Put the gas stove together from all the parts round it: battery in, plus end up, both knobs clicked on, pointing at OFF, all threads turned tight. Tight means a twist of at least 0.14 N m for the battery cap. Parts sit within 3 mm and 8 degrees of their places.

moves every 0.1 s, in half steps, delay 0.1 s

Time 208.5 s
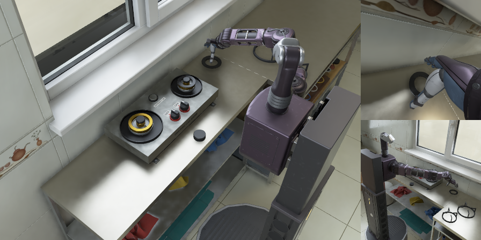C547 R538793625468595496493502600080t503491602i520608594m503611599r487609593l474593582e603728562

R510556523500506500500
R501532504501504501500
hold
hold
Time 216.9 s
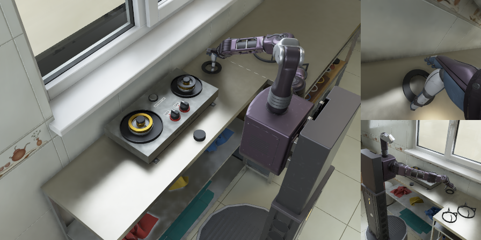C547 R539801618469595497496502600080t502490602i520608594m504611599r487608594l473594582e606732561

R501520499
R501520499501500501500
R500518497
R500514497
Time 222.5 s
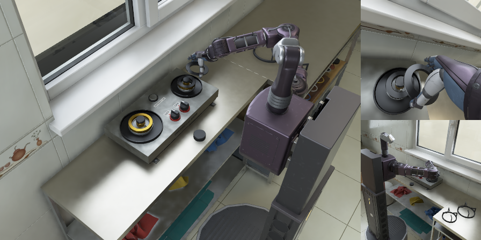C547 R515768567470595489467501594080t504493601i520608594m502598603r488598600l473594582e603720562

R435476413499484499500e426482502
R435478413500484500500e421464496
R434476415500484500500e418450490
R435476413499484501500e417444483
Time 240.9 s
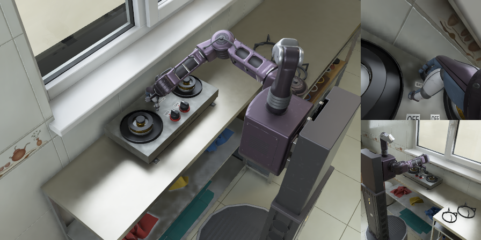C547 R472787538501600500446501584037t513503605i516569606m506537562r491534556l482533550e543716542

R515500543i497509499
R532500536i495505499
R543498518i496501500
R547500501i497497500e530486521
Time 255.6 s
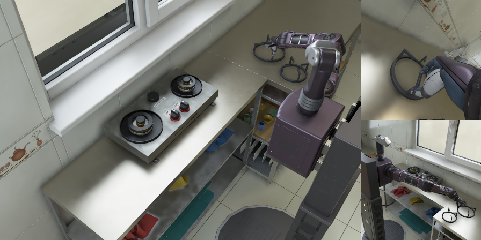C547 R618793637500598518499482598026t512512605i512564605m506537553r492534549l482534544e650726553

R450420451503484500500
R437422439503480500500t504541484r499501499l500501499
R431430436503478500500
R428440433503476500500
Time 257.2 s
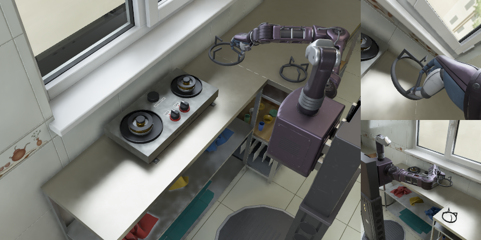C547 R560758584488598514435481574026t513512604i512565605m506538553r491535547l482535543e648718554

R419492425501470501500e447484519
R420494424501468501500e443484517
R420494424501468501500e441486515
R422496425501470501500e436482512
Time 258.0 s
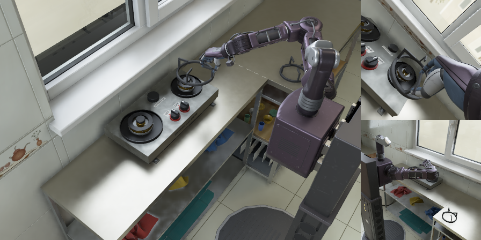C547 R528758555484598507410482541026t513512604i512565605m506538553r491535547l482535543e621712559

R420498424503470503500e422490498
R420500424503472503500e421490493
R420500424501472504500e419492487
R420502424500474503500e417498483
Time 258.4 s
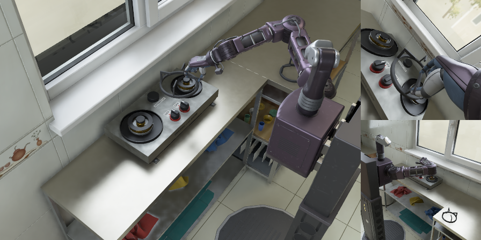C547 R511758540482598504404481522026t513512604i512565605m506538553r491535547l482535543e604710558

R423504427500474503500e419500479
R422506425500474503500t503541485i507459482r500501500e416502473
R422506425500476503500e417502467
R422510422500478503500e418508463
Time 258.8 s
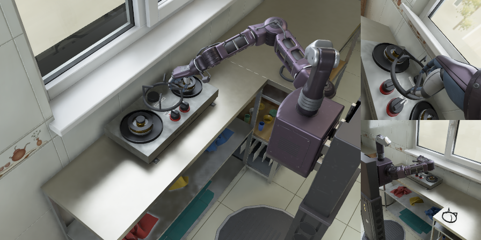C547 R495761526482598500402482505026t512512604i512565605m506538553r491536547l482535543e587710553

R423514427501480504500e420514459
R426522430501480504500e422522455
R433532434500482503500e429526454
R453538454500488503500
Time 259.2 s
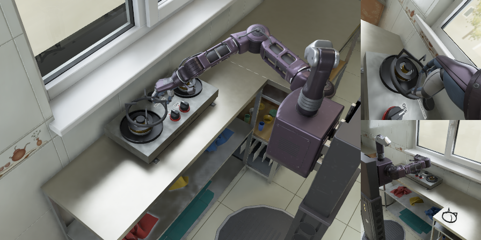C547 R480766512482598498402482491026t510512604i512565605m506538553r491536547l482535543e571713544

R476540476500492503500
R495526494
hold
hold
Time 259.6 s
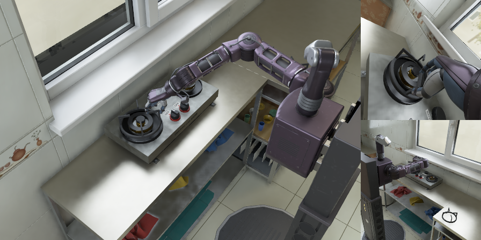C547 R477772509482598497403481487026t510513604i513565605m506538553r491536547l482535543e567717541

hold
Rt507540485i506458481
R502496496501504504500
R506498492501510504500
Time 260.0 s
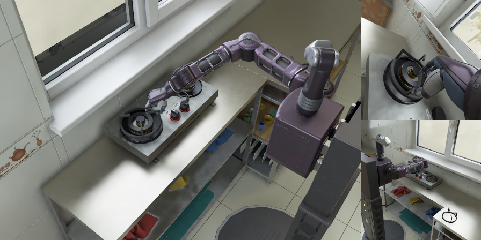C547 R477772509481598498403481488026t510513604i514565605m506538553r491536547l482535543e567718541

R506500492501512504500
R503500494
R500502497t508540485
R502506496
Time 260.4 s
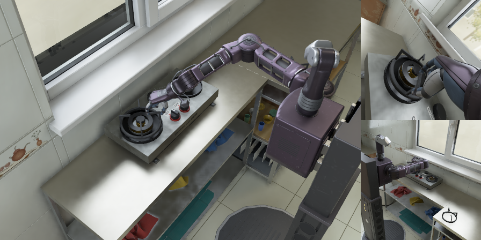C547 R477773508480598499402480493026t510513604i514565605m506538553r491536547l482535543e567719541

R502508496
R500506497
R500506497
R501506499
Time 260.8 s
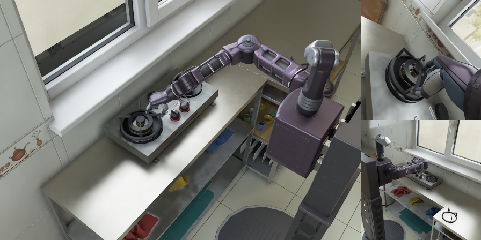C547 R477775508480598499402480493026t513512604i514565605m506538553r491536547l482535543e567721541

R501506499
R501506499
R500504497
hold
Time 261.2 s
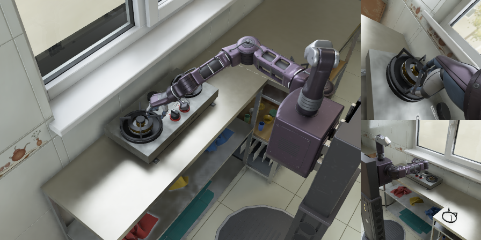C547 R478777508480598499402480493026t513512604i514565605m506538553r491536547l482535543e567722541

hold
hold
R500500497500500500500t502522495i501477494
Rt501500500i500499500
Rt500498500i500502500
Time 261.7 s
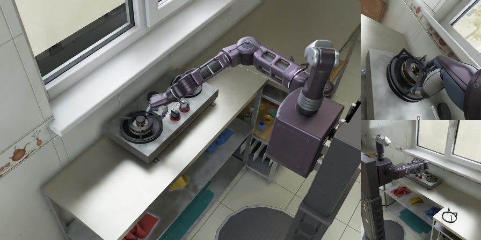C547 R477777508480598499402480493028t513511604i513565605m506538553r491536547l482535543e567722541

R501498499t500496500i501504500
Rt500490499i500510500m500499502r500500501l500500501
R501494499t500492500i500510500m500499506r500500503l500498504
R501472499t500497500i500505500m500498506r500499503l500499503e500478500
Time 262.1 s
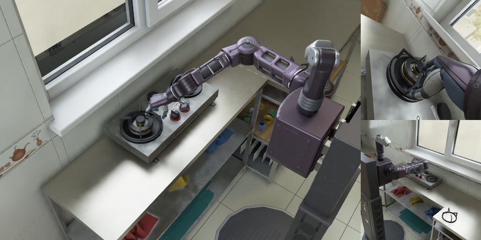C547 R477777508480598499402480493040t513503604i513574606m506537555r491536548l482535544e567722541

R507444502500504500500t500502500i500499499m500499506r500498506l501498504e506456503
R526434523500510500500i499497500m500500504l500500503
R551442548500516500500t500503500m500501503r500500503
R575466577500522500500r500500502l500500501
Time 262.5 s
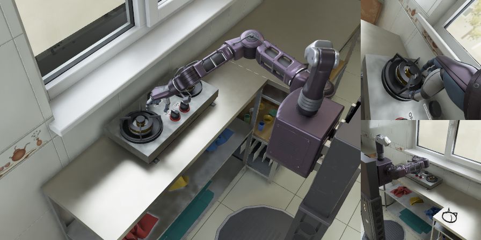C547 R482766513480598500402480499037t513505604i513573605m506536561r492534554l482534548e572714545

R593484594500528500500l500500501
R600496601500534500500e605496553
R598498600500534497500e604496543
R598500600500536497500r500500501e604498535
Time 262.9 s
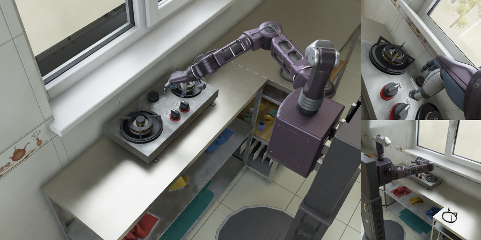C547 R499764530480598504404479517036t513506604i512573606m506537562r492534555l481534549e587714553

R598500600500534497500m500500501l501499501e606504528
R596502597501530499500e605506521
R587500591501526499500e594506512
R570502571500520500500e578502505
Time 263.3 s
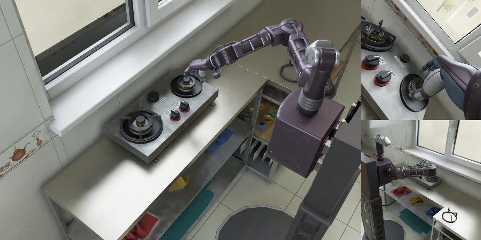C547 R518764550482598508410480538036t513506604i512573606m506537562r492534556l482533550e608714559

R550500549499512499500e555504501
R526498523
R508500506501502499500
R499500499
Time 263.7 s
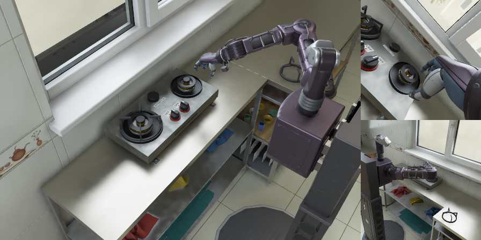C547 R527764559483598509413481545036t513506604i512573606m506537563r492534556l482533550e620715560

hold
hold
B500501496
B500503485
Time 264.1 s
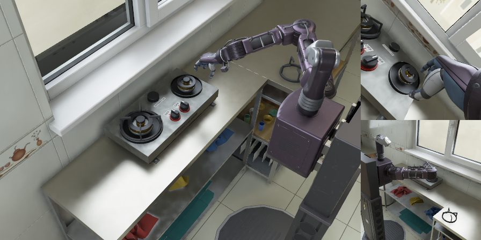C547 R527764560483598509413480545036t513506604i512573606m506537563r492534556l482533550e620715560

B499506469
B499509453
B498511441
B498512432
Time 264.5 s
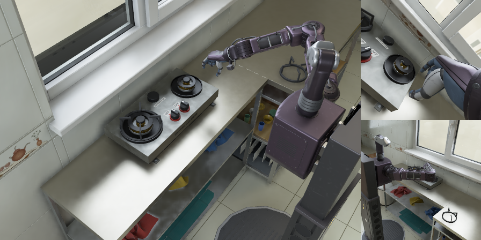C547 R540764566484598511419480555036t513506604i512573606m506537563r492534556l482533550e633715554

B498513428
B499514427
B499513432
B499511440
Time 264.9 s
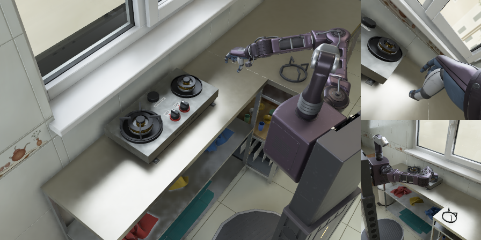C547 R562764571486598514430480569036t513506604i512573606m506537563r492534556l482533550e648715545

B499509452
B499506466
B499503483
hold
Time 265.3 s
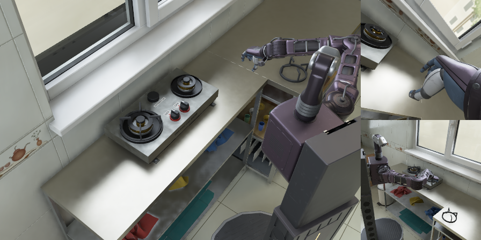C547 R577764573488598516440480577036t513506604i512573606m506537563r492534556l482533550e661715535

hold
R524506508500504500500t500503500i500499500 B500500500
R553512520500508500500t500505500i500496500
R588518531500516500500t501519498i502483498m500500498r500500498l500500498
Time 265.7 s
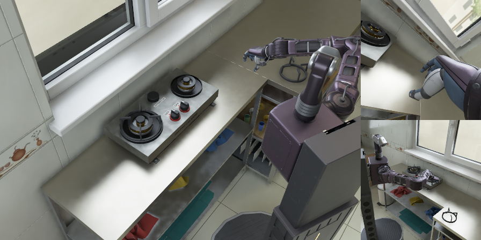C547 R582766575489598516442480579034t513508604i512572606m506537563r492534556l482533550e666716532

R608522539500522500500t500506500i501495500m499500500r500500499l500500499
R622526546500528500500t500497500i500502500r500499500l500500501
R622528546500530500500m500500501r500500501l500500501
R624528547500532500500e547512457
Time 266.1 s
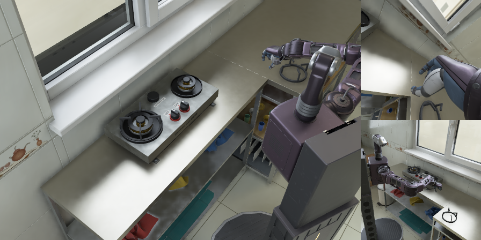C547 R602770583490598517454480587026t513513604i513567606m505537562r492534555l482533550e675720526

R625528549500534500500e542510462
R622526549501532499500e533510468
R621530547500530497500e527510473
R611542542499526499500
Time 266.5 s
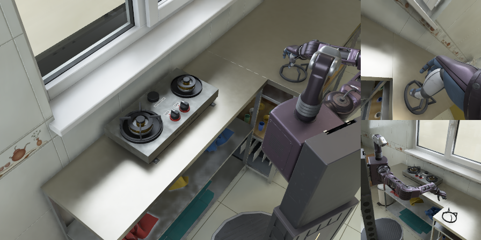C547 R630777594495598519477481595031t513509604i513569605m505537562r492534556l482533550e685722517

R593552534500522500500
R557558521500516500500
R525550510
R503530500501504499500
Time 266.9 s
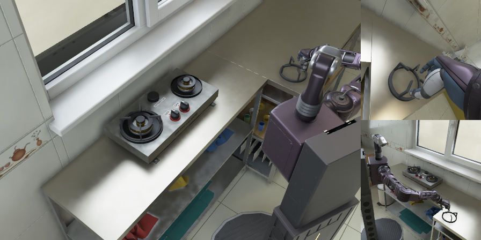C547 R643787599497598518487481597031t513509604i513569605m505537562r492534556l482533550e685725517

R499512499
hold
hold
hold
R497506500
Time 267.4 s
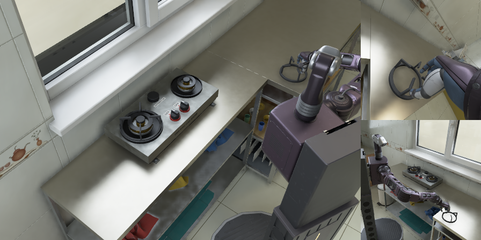C547 R644789599498598519488481597031t513509604i513569605m505537562r492534556l482533550e685725517

R494516500
R494524500
R496526498499498499500
R499522499
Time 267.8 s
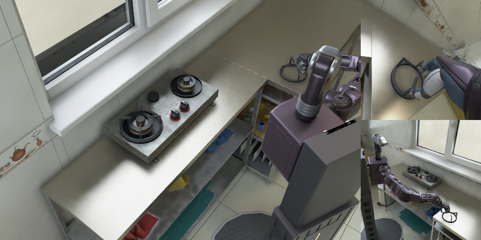C547 R643793599498598519488481597031t513509604i513569605m505537562r492534556l482533550e684726518

R500514500500500500500
R499506499
hold
hold
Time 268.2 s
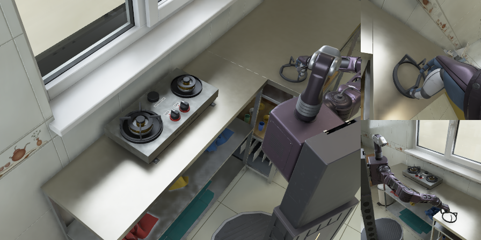C547 R643795599498598519488481597031t513509604i513569605m505537562r492534556l482533550e683727519

hold
Rt500506500i500495500
hold
Ri500495500
Rt500499500i500495500
Ri500495500
Rt500501500i500499500
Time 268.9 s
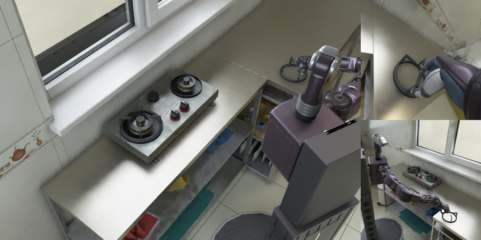C547 R643795599498598519488481597026t513511604i513563606m505537562r492534556l482533550e683727519

R499500499t500516498i501486497m500500499r500500499l500500499
Rt502530493i503473491m500500497r500500497l501500498
Rt503538486i505464484
Rm500500497l501500498
Rt504538485i507463483m500500497r500500498l501500498
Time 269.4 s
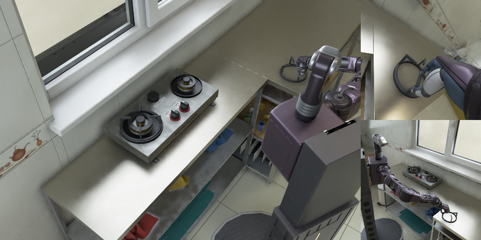C547 R643796599498598518488481598021t513515604i513562605m506537559r492534553l483533548e683727519

R497482500500498500500t504537486r500500498
R493454498500494500500i505462482m500500497r500500498l500500498
R476430495503488500500
R448418485503480500500m500500498r500500498l500500498
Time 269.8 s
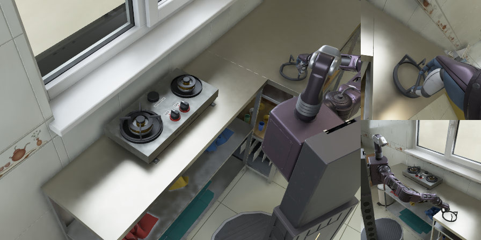C547 R642791599497598518485482597021t513515604i513562605m506537556r492534551l483533546e684726518

R422430476503472500500m500500498r500500498
R406444474501468501500
R398460474500466500500
R394466472500464500500m500501498r500501499l500501499
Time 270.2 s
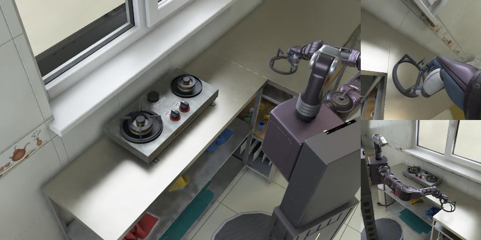C547 R625778594493598517465482592021t513515604i513562605m506537554r492533549l482533544e683723519

R392470471501464501500
R395472471501462501500
R395474471501460501500
R397474472501460501500r499501499l500501499e452464533
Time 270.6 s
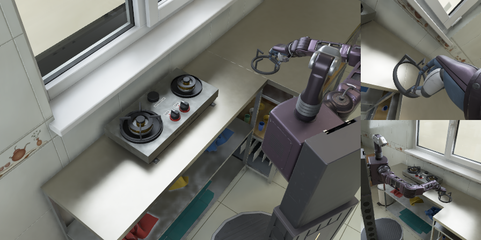C547 R606773590490598515445482581022t513515604i513562605m506538553r492534548l482534544e678722524

R397476472501458501500
R397472472501458501500
R394476469501458501500
R392476471501458501500t505538485r500501499
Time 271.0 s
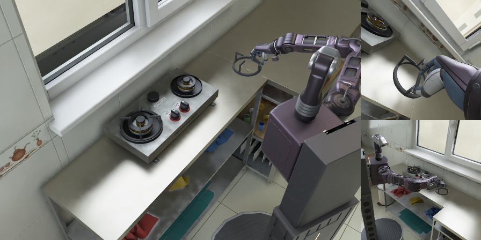C547 R582769584485598511422482560022t513515604i513562605m506538553r491535548l482535543e664715533

R394476472501458501500
R394476472501458501500
R395476471501458501500e424506526
R394476469501460501500e418508523
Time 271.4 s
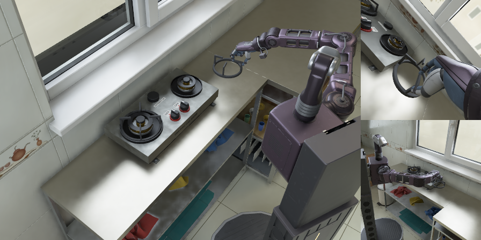C547 R561765579483598506408482535022t513515604i513562605m506538553r491536547l482535543e649715539

R394478469501460501500e414512518
R395480471500462503500e406516515
R392482471500464503500
R392488471501468501500
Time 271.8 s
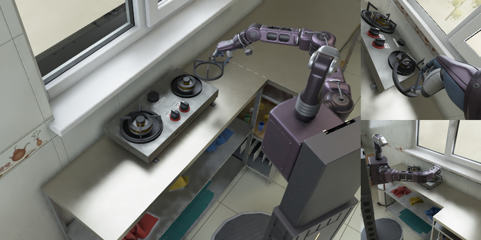C547 R540761573482598501402482510022t513515604i513562605m506538553r491536547l482535543e630718542

R398502471501470501500
R412522474501474501500
R437540481501480501500
R467550490501486501500
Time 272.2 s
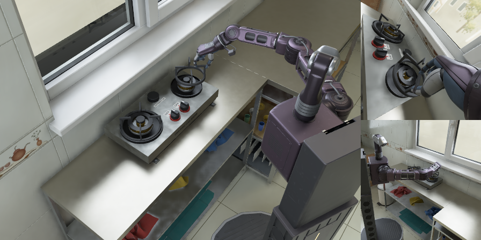C547 R522766569482598498402482491022t513515604i513562605m506538553r491536547l482535543e610724541

R490540495
R500520497
hold
R500494497500500503500
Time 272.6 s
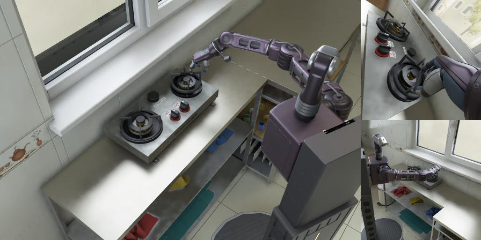C547 R521772569482598497402482488022t513515604i513562605m506538553r491536547l482535543e607728540

hold
hold
R500496497501500501500
R500498494
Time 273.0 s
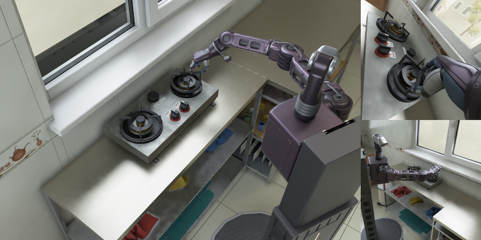C547 R521771569481598497403481488022t513515604i513562605m506538553r491536547l482535543e607729540

R502498493501500504500
R500502494
R502502496
R499506496
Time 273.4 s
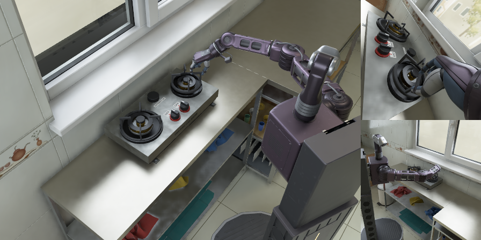C547 R521772568480598498403480488022t513515604i513562605m506538553r491536547l482535543e609729540

R499506496
R499508496
R500506497
R500506497e500498500
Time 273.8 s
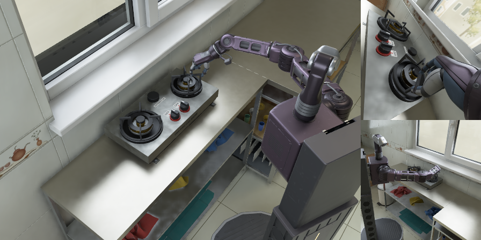C547 R521775568480598498403480488022t513515604i513562605m506538553r491536547l482535543e608731540

R500506497
R500506497
R499508496
hold
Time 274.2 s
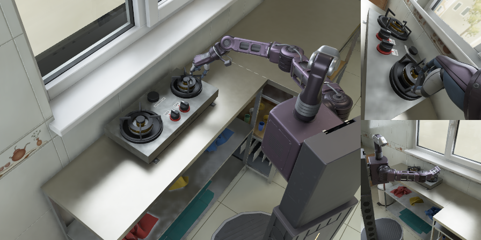C547 R521777568480598498403480488022t513515604i513562605m506538553r491536547l482535543e608731540

hold
hold
R500500497500500500500t502520495i502479494
Rt500499500i500499500
Rt500498500i500502500
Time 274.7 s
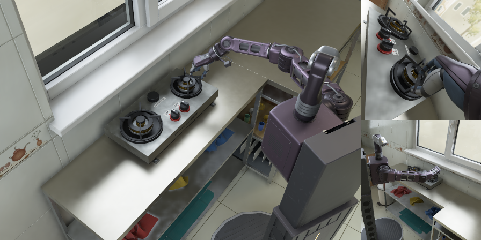C547 R521777568480598498403480488022t513515604i513562605m506538553r491536547l482535543e608731540

Rt500496500i500504500
Rt500491500i500508500m500499502r500500501l500500501
R499496499t500493500i500509500m500500505r500497503l500498504
R499478499t500497500i500504500m500500506r500498505l500499503
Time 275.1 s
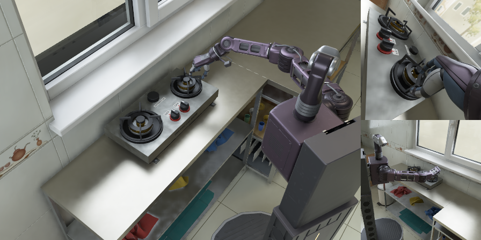C547 R521777568480598498403480488032t513509605i513569606m506537553r491536547l482535543e608731540

R503458494501502499500m500500505r500499503l501499505
R521446481502510496500t500502500i500498500m500500504r500500502
R542446462500520492500t499502500m500499504r500500502l501499503
R567452442499534484500l500499502e589398509
